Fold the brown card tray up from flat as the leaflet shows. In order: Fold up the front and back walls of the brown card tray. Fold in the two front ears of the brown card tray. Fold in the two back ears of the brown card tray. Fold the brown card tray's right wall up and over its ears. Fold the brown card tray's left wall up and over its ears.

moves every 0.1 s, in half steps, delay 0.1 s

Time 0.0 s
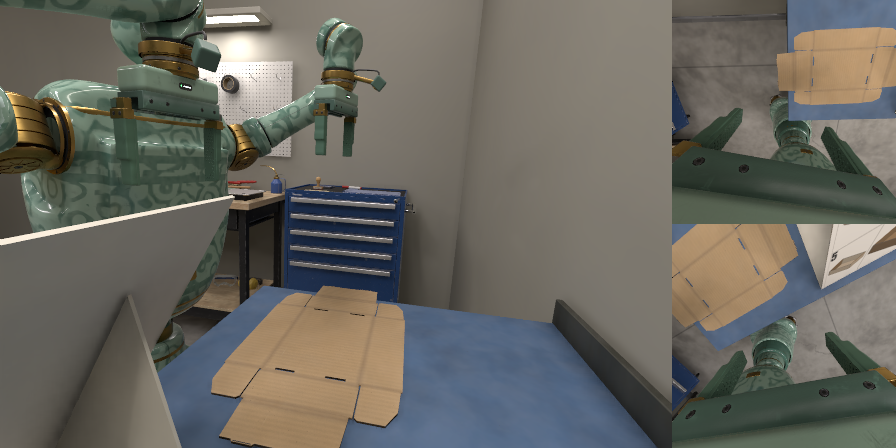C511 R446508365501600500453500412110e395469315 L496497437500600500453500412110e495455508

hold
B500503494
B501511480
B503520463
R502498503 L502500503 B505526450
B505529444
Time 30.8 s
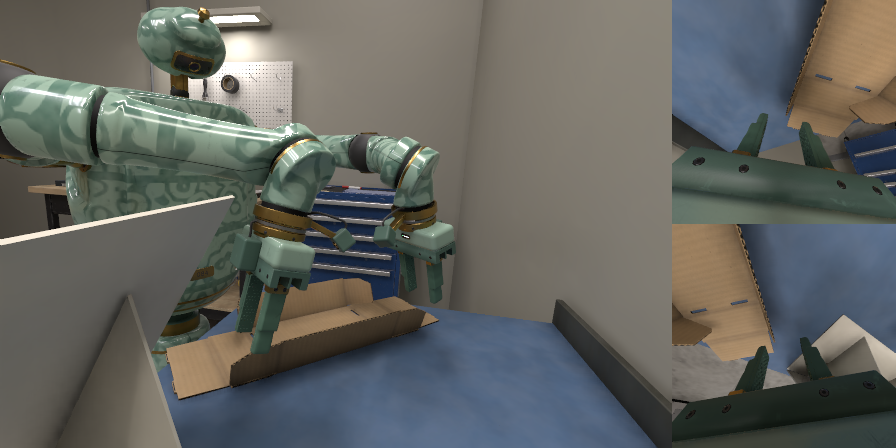C511 R474553346478597485555500416045e415490340 L537553388522596515445500583045e516495452

R497502503 L497502500
R493520512500504500500 L492518500500504500500
R488538519501506501500 L487534501499508501500
R491546514500504500500 L491542503499506501500
R496544507500502500477 L497542503499502499477
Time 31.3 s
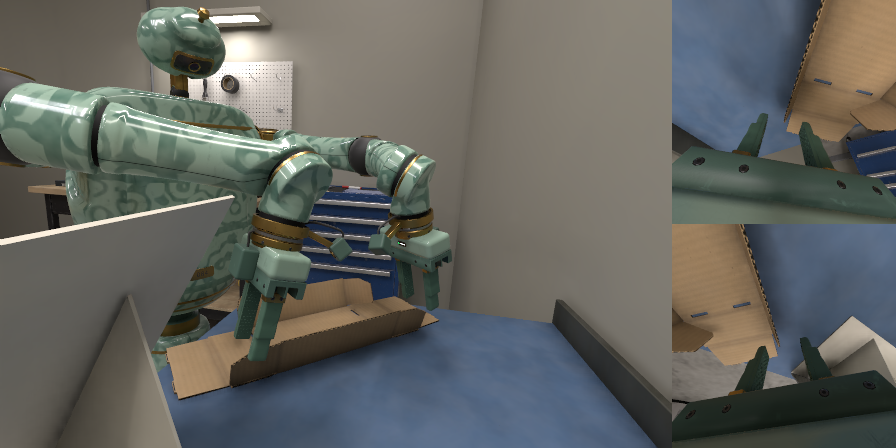C511 R473558349478596486553500415045e415494340 L535558388522597514447500585045e517498453

R496528507 L494528505
R494512511500500500460e494514497 L491514511500500500473
R491502514499500499478 L492502512
R491504511 L493504512
R494504508501504501500 L495504510500496500500
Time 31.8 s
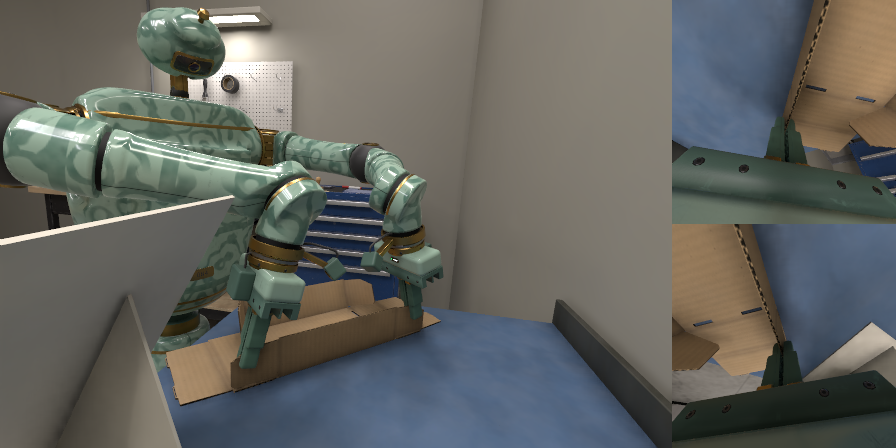C511 R471564351478596486552499415002e414497339 L534563391522597514448500585002e518500455

R494504508503510500500 L496504507500490500500
R493504512501528501500 L493504510501472501500
R492504518501548501500 L487504515501452501500
R492504527501570501500 L480504519499430501500
R496502534501588501500 L473504517499412501500e493478487
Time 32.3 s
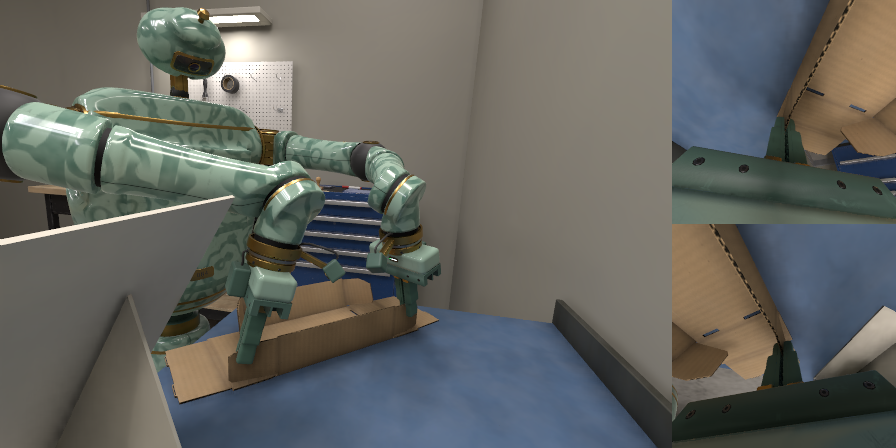C511 R470564355475597492526499404002e415495339 L531563393518597519426500567002e518498454

R503502535501602501500 L466504513500400503500
R512502536503608503500 L460504507499392501500
R520502533501610501500 L459504497499390501500
R524502529503610500500 L459504489499390501500
R530502524503610500500 L461504479500388500500
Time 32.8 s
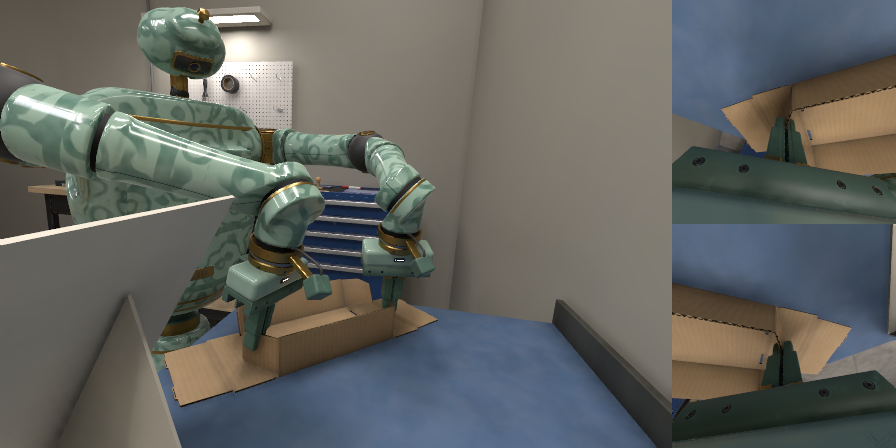C511 R472564364481597516434499425002e414490340 L522563395494597525403500476002e516493451

R536502515504610502500 L466504472500390500500
R539502507504608502500 L473504468500392500500
R538502500503604500500 L480504464499396499500
R533502494501592501500 L488504464499408499500
R524502491501570501500 L494504473499432499500e508508512
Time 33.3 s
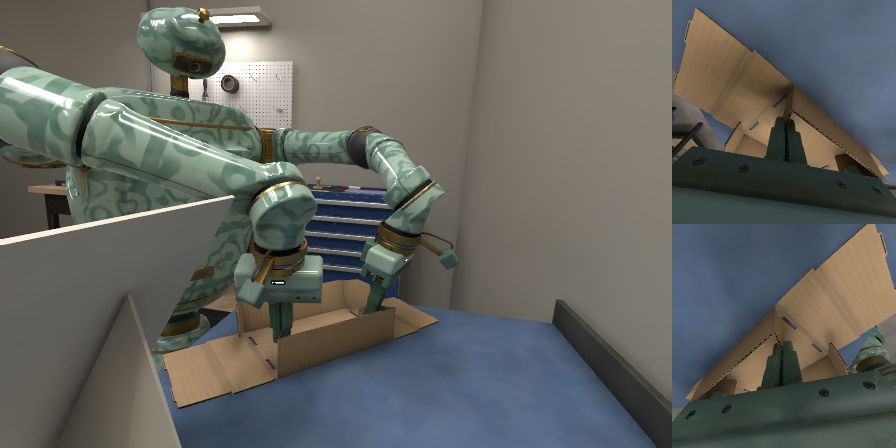C511 R483564367504597525401500515002e413486339 L514563387475596508469500405002e516491452

R500502494500506500500e500494500 L502504496499496499500e505520506
R476502501500442500514 L508504520500558500514
R465502497500410500505 L515504530501590499505
R463500496500402500503 L517502530501598499500
R466498493500408500500 L522498529500592500514
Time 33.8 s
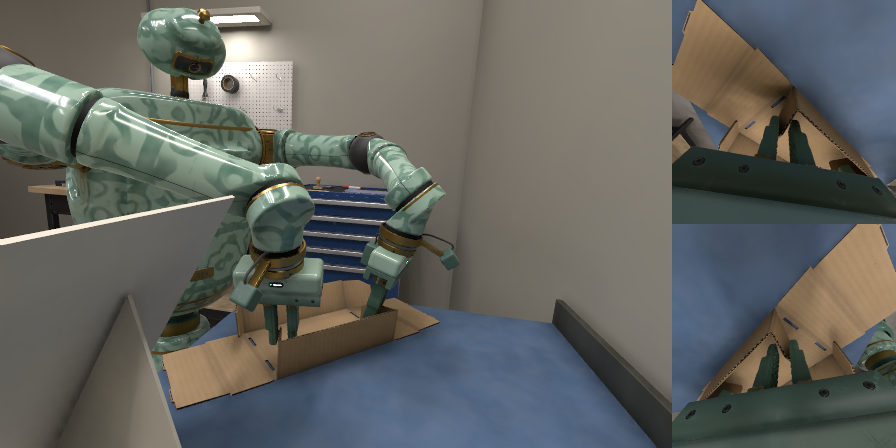C511 R479564366497597525401500486005e413489339 L515564389479597515442500418004e516496451

R469498490500418500524 L523496522500582500529
R478490491500436500500 L521490513501566499500
R485478490500454500500 L515478508501548499500
R490458493500470500500 L510456505500530500500
R492444497500484500509 L508444506500514500509
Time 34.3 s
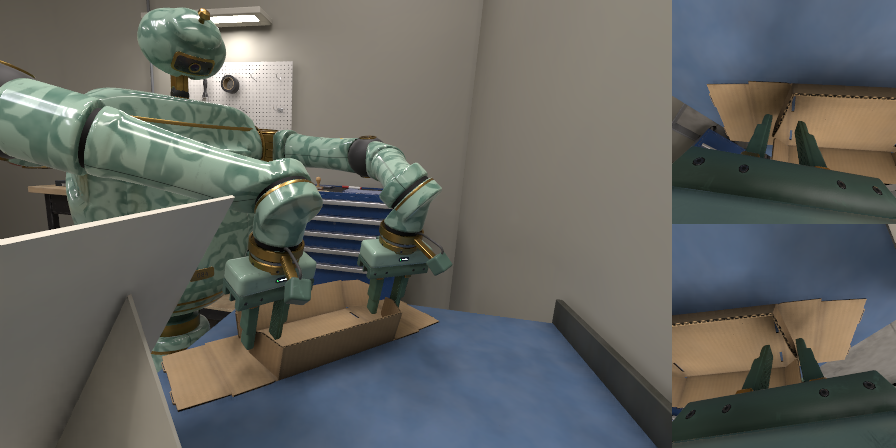C511 R473561363482597519428500430033e413489339 L521560394492597524405500469033e516495452

R479454495496498496500 L512456516496500498500
R464474490493510493507 L523474528490490498507
R452486487492514491500 L533484538487486498500
R444490487490516490507 L538492544486484497507
R437502488492516488500 L541504549486484497500
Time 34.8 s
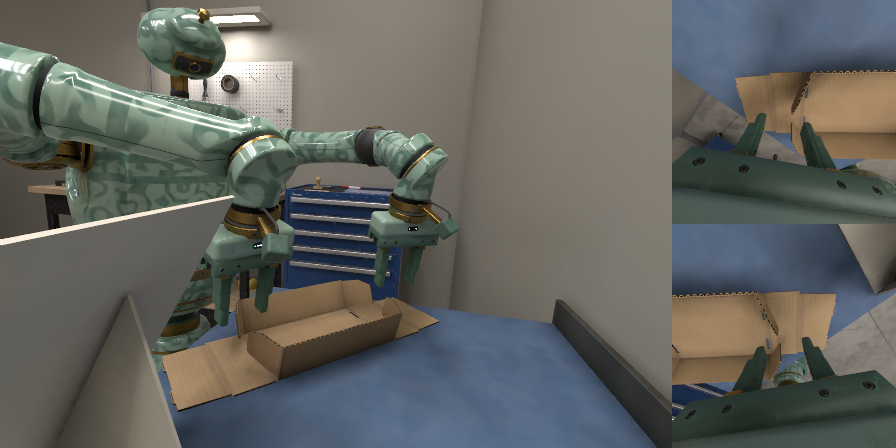C511 R464552361489598513426501432056e400481332 L527551401493598516406499465056e523490465

R435518486493514490507 L542518551487486498507
R447534487492514491500e443506482 L534534542487486498500
R462544492492516491507 L524544529486486497507
R480544496493514490500 L514546517485486498500
R492540500493512490500 L505542506487486498500
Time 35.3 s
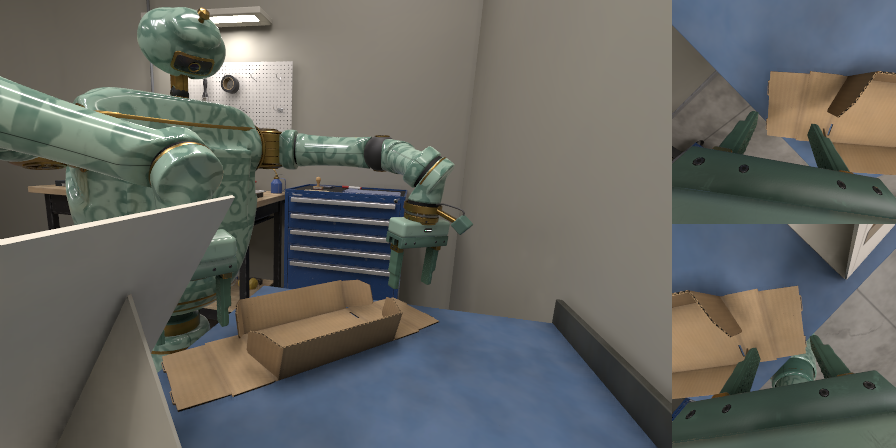C511 R451560357501600506417504444070e385484328 L537559411494600502412496452070e528497482

R497524500495508494500 L501524501493492498500
hold
R499500501
L497500500
hold
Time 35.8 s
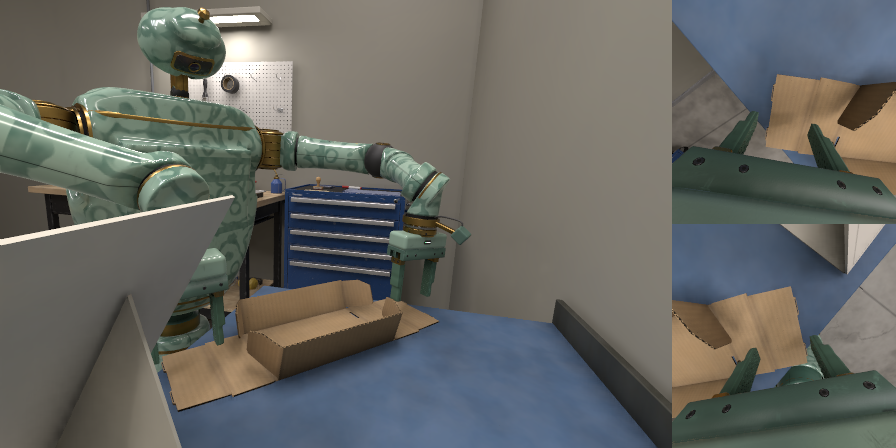C511 R450564357505600503415506447070e384486327 L537564411495600497415494448070e528499484

hold
R500518492500498497500 L493518501499496501500
R500536486500496497500 L489534502499492501500
R499536490 L491534503
R500524497 L496524501
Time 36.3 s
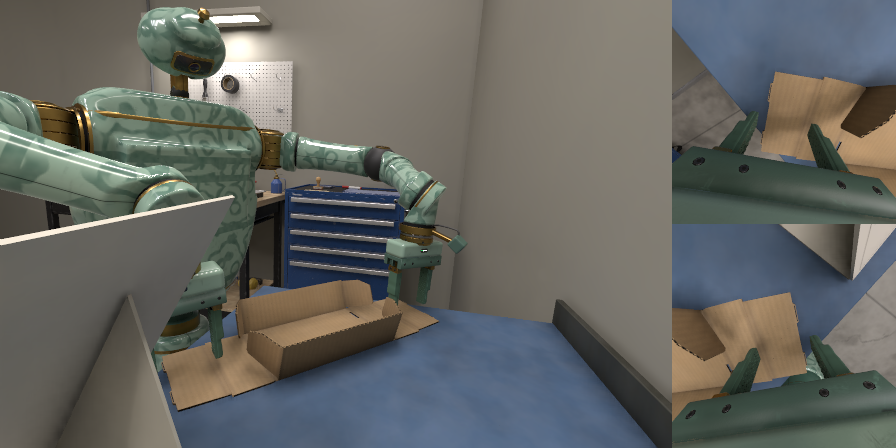C511 R450570355506600504416507446070e384490327 L535569411494600496417493445070e528502484

R499516501 L499516501
R499512501 L500510500
hold
hold
R505508506 L493506496
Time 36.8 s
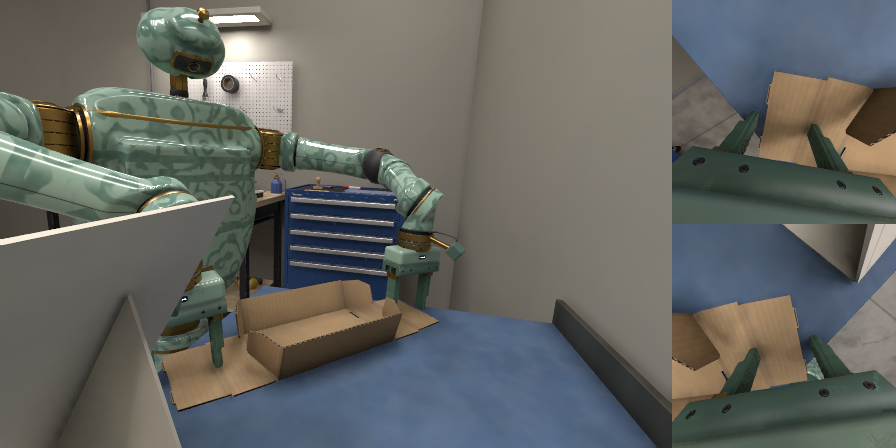C511 R450572355505600502416506446070e385491327 L535571412495600497417494445070e527503483

R512504510 L486504491
R519504515 L479504487
R519504515 L479502487
R514500509501498499500 L485500490500500500500
R508498506500498503500 L495498494502500496500
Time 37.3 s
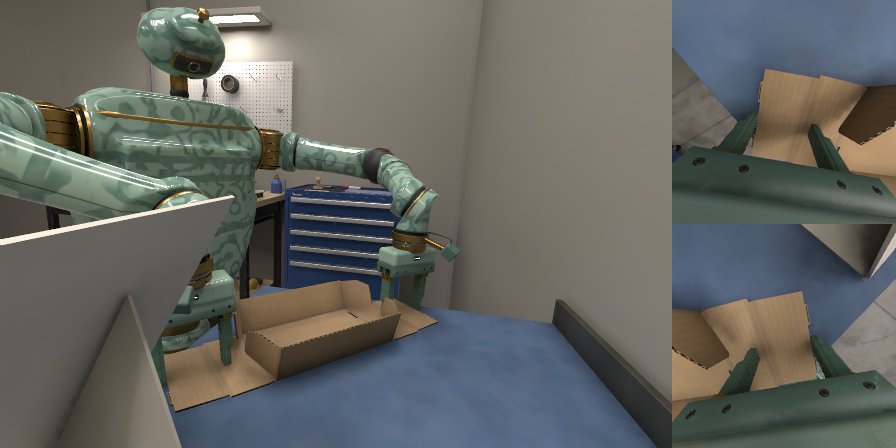C511 R453572357503600502416504446072e389490328 L533571410497600498417496445071e527502481

R508494506498500504500 L493494496502500496500
R504492504497500506500 L493494496503500494500
R497494500 L500496500
R490498495502500496500 L505498506
R492504497505500490500 L505504506494500508500
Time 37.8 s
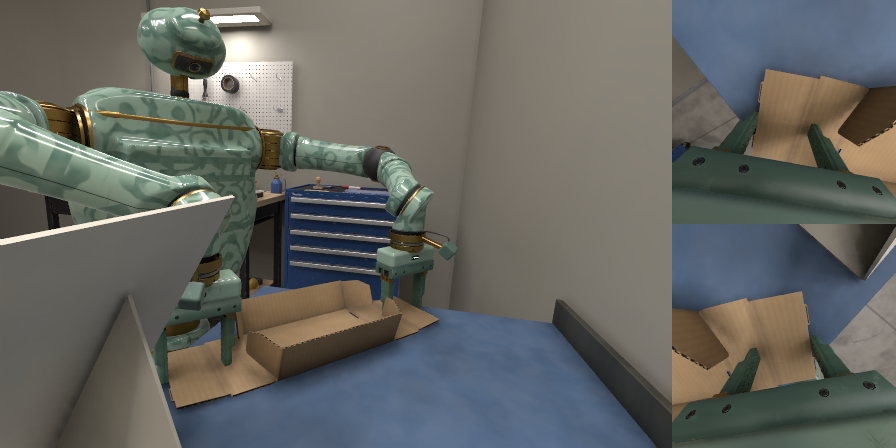C511 R452571356500600500416500445070e391489329 L534571410501600500417501445070e527501481

R497506500508500488500 L500508503491500514500
R508504506506500492500 L492504497
R515504510 L485502490498500504500e499496493
R514504509 L488504490
R508504506503500497500
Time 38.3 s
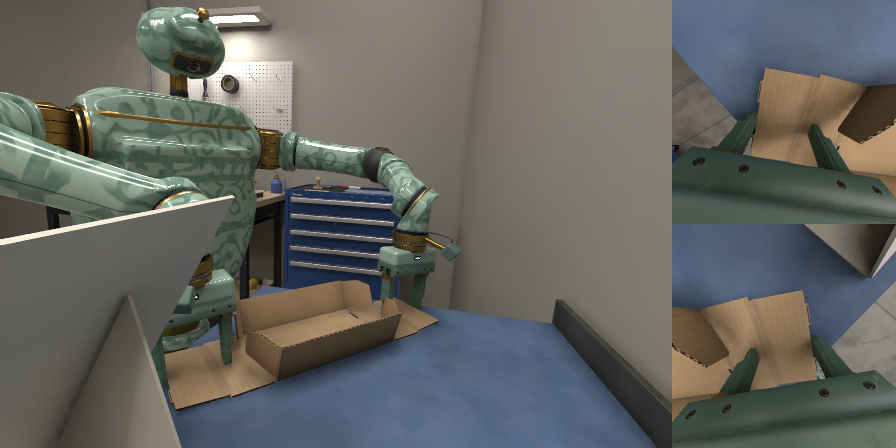C511 R453572357504600502416505446073e389491328 L533571410495600497417494444072e527502482

L492504494
L492504494497502503500
hold
L492502494
R510500507500500500500 L490500493500502500500
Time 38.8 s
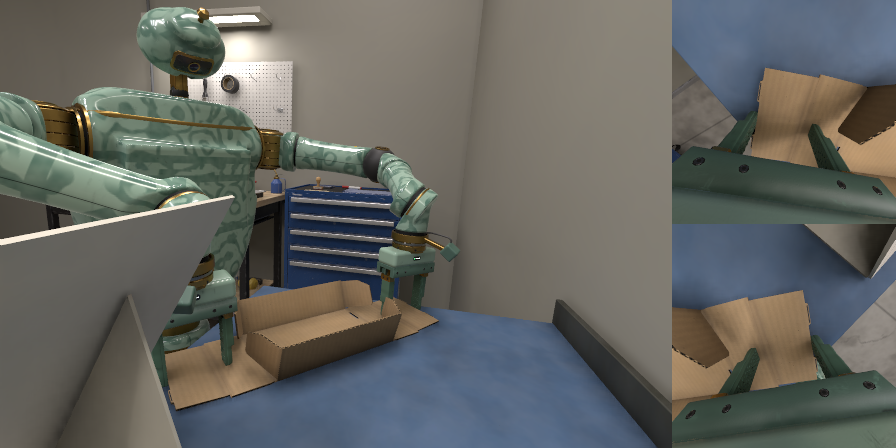C511 R453572357504600502416505446072e389491328 L533571410496600497417495445072e527502482

R512496507497500506500 L489496491503500494500
R512492507495500510500 L488492493506500489500
R510490507493500512500 L486490491509502486500
R510486510491498514500 L485486490509502486500
R512484510492500512500 L482484489507500490500
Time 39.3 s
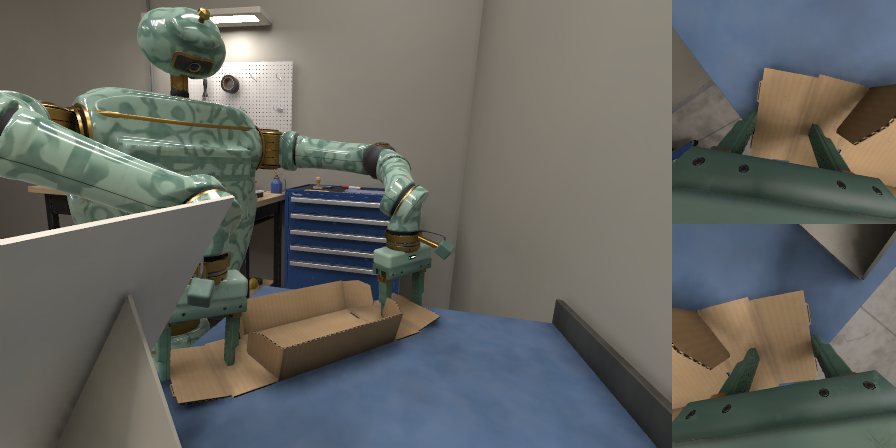C511 R454570357491599494417489446073e399486331 L533569410510599506417511445072e527498477

R515482510496500504500 L481482488504502496500
R515480510 L481482488
R517480512 L479484487
R517484512 L481488488
R514490509503500497500 L483494491496500504500
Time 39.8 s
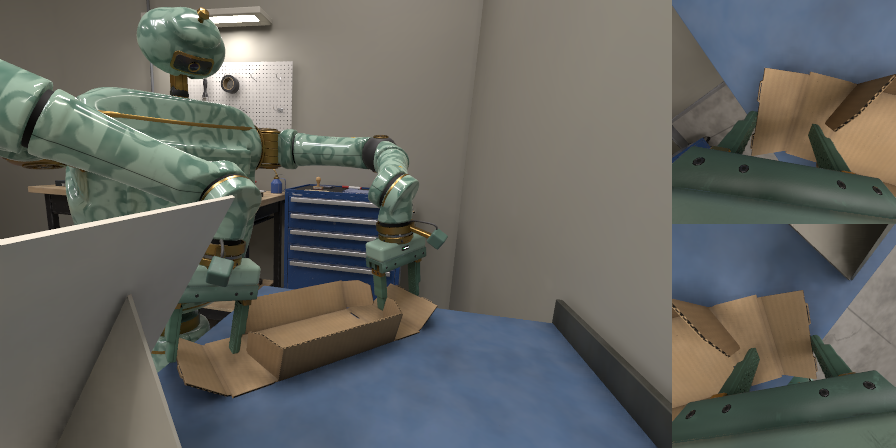C511 R456565359487599491417485446072e403482334 L530564408513599509418516446072e526494474

R510498507
L490504495
hold
hold
R500510500 L497512500
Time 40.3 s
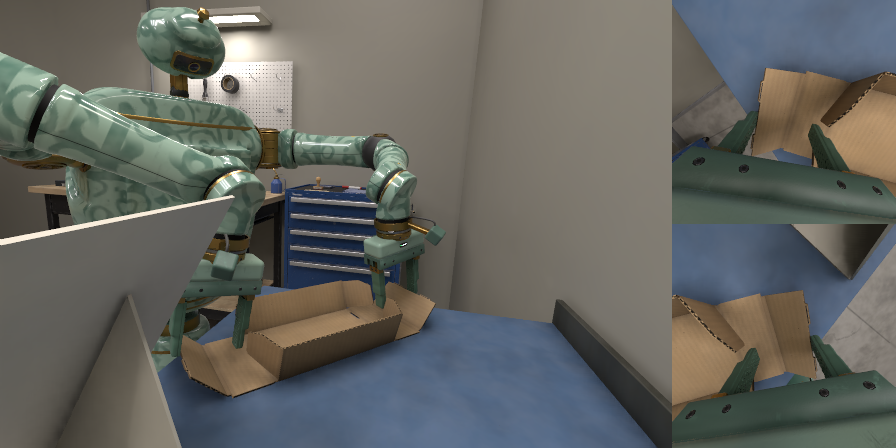C511 R456564359487599491417484446072e403482334 L530563408514599508418516445072e526494474

R490518495 L507522507
R482518489 L514522512
R476512486502500496475 L519514515498500504476
R481492488497500494500 L517492512496500501500
R489470497495500491461 L508470506490500498460
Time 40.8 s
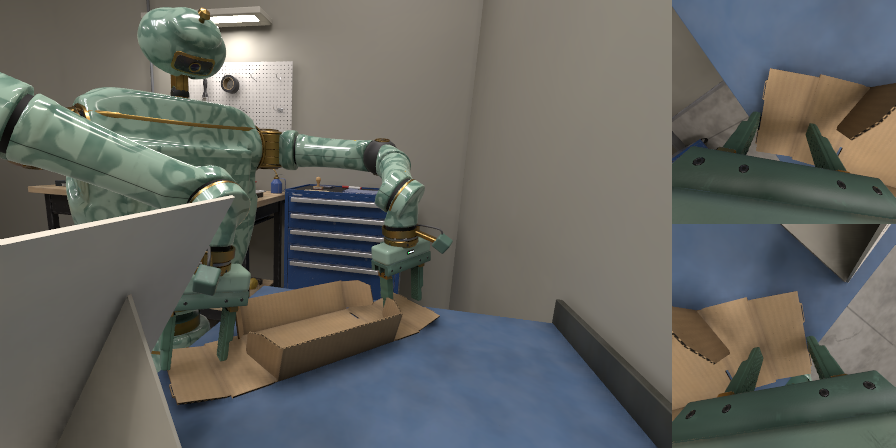C511 R452567356490599491417487446046e397483331 L534566411512599507417513445047e527496478

R479472489493498490500 L518470513487502498476
R460490475493498490477 L539488530489502497475
R454502472493500490500 L544502533489502497500
R458508476492500491500 L539508527487502498500
R475506485495498494500 L525506518490500498500
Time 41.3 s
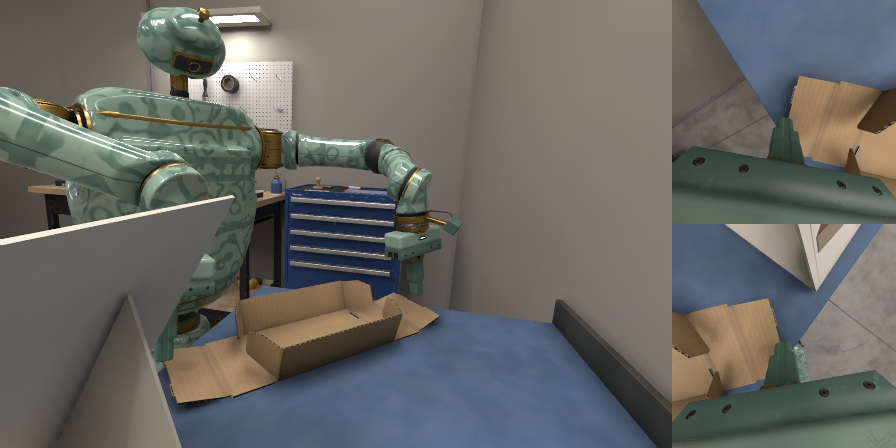C511 R442564350500599484416491446000e383482328 L543563417514599495417509445000e529497491

R490502495 L510502507
L501500501
R499500499
hold
R499510496 L501512499
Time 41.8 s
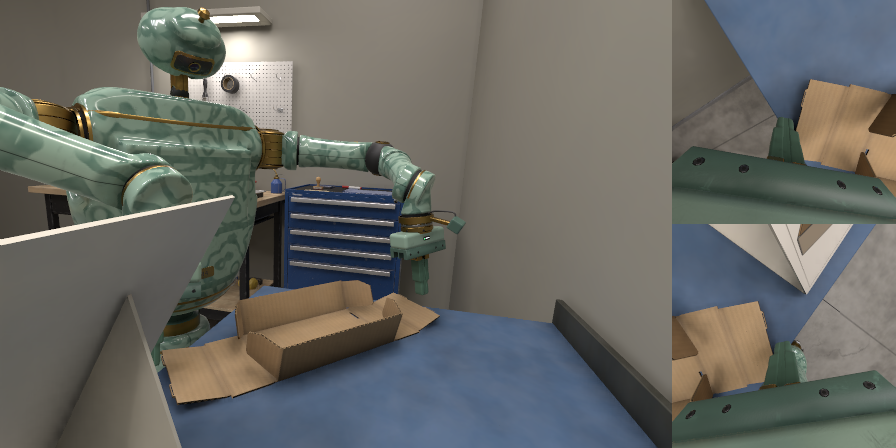C511 R441564350501599484417492445000e381482327 L544564417515599493417508445000e529497492

R502528490 L504528496501500499500
R503534492499500501500 L502532496
R503526497 L497528497
R507514504 L493516496
R511504509 L488504493
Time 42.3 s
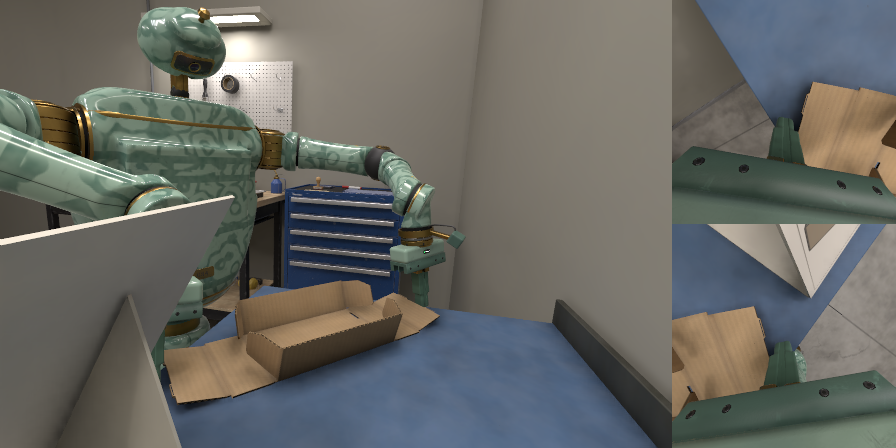C511 R442571348500599483417490446000e384487327 L544571416515599494417509445000e528501490

R512500510 L483500491
R512498510 L485498492
R510492507 L490490495
R507482504 L492482494
R508470506 L488472493
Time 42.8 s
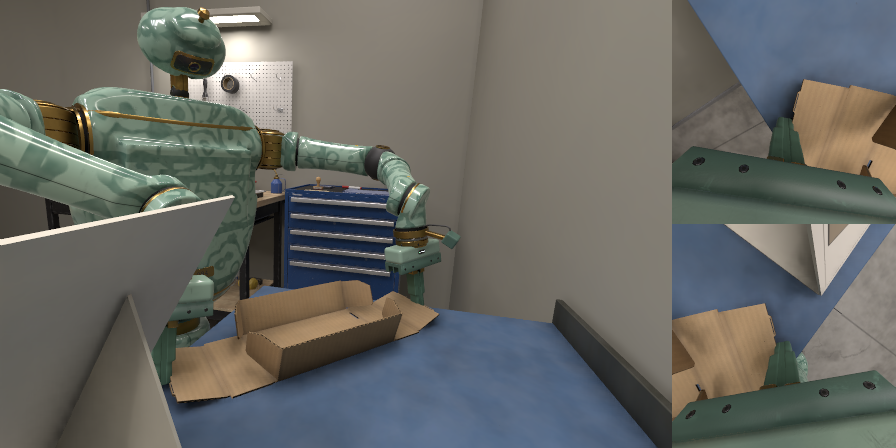C511 R445570350499599483417490445000e387485328 L542569415516599494417510445000e528500489

R514460509 L485460490
R518452513 L479454487
R523450516 L477450484
R529448519 L471448481
R535446522501500499514 L465446478499500501514
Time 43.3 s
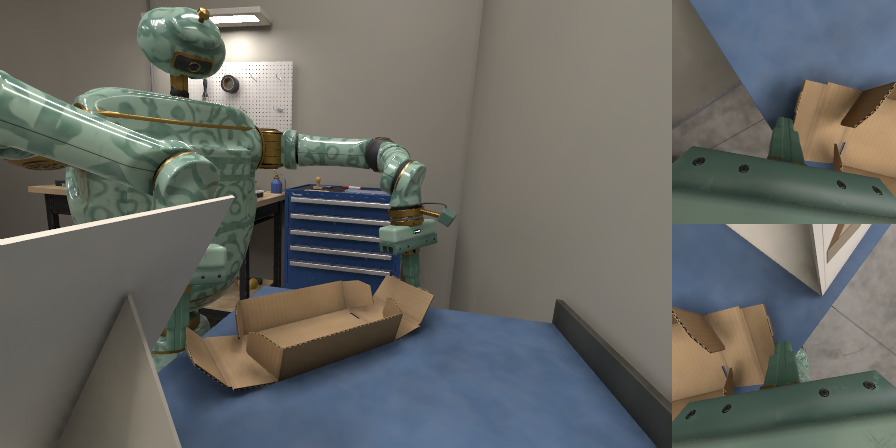C511 R450557353500599483417490446000e390477330 L537557411515599494417509445000e528493486

R539450524502500496510 L461450473497500503510
R540460528503500494530 L457460472497500506518
R540474528506500492500 L457472472494500508500
R542484527508500488532 L458486473491500511526
R540496525509500486500 L460498475491502514500
